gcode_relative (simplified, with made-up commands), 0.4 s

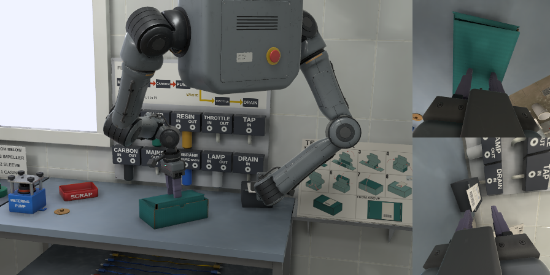R 238 -289 131, 81 -52 -25, 21 -13 97, 46. L 391 -12 100, -3 -6 -100, -100 2 3, 40. Base. Camera -1215 852 731, 83 -51 -23, -53 -85 1

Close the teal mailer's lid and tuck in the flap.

T2 G91 G1 X36.6 Y67.0 Z37.6 A2.9 B0.1 C0.0 S40.0
